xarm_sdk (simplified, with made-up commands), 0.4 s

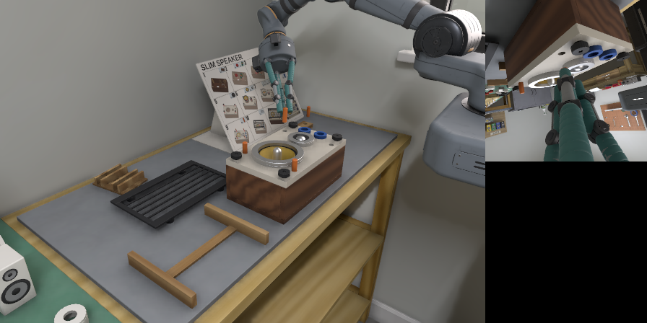R 531 36 173, -52 54 -67, -39 -84 -37, 14. Base. Camera 23 860 524, 55 -70 -47, -79 -62 0
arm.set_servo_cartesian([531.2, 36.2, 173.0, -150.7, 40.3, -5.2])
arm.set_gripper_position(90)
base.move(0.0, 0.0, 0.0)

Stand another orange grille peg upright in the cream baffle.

arm.set_servo_cartesian([531.2, 36.2, 159.0, -150.9, 39.9, -5.2])
arm.set_gripper_position(0)
base.move(0.0, -0.1, 0.0)
